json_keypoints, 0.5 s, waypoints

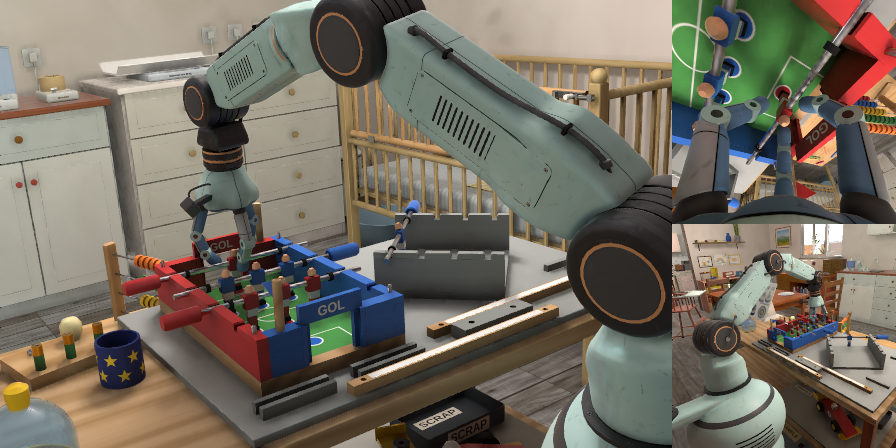R 163 -636 90, -3 -9 -100, 10 -99 9, 40, tips 0 -28 147, 24 14 147, -25 14 147. Base. Camera 519 505 489, -41 -87 -29, -89 44 -7
{"arm": {"points": [166.2, -624.9, 209.6, 159.7, -605.9, 87.6, 165.7, -665.1, 92.7], "thumb": [0.0, -27.7, 146.8], "index": [23.9, 14.0, 147.0], "middle": [-24.5, 14.3, 146.9]}, "base": [0.0, 0.0, 0.000]}

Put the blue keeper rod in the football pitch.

{"arm": {"points": [115.2, -617.3, 257.9, 119.0, -605.4, 136.2, 103.5, -649.7, 140.5], "thumb": [0.0, -20.8, 146.4], "index": [19.0, 10.8, 147.1], "middle": [-19.3, 10.8, 147.0]}}
